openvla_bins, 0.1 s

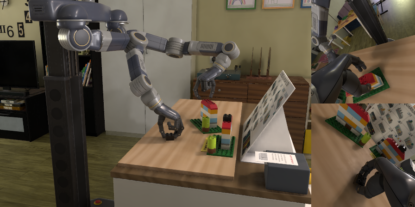R 57 125 1245, 1 97 24, 99 -4 10, 29, tips 15 24 125, 24 68 125, 6 68 125, -10 40 66, -22 39 59. L 228 -36 1440, 1 97 23, 97 -6 23, 43, tips 15 -17 124, 24 -75 126, 7 -76 125, -10 -42 59, -22 -41 53. Base. Camera 456, -1 -97 -24

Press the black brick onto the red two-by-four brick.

128 128 128 128 128 128 38 128 132 127 127 126 127 128 125 127 128 128 127 128 128 128 122 126 135 128 118 125 117 128 128 128 128 128 128 128 128 128 128 127 128 127 127 127 128 128 128
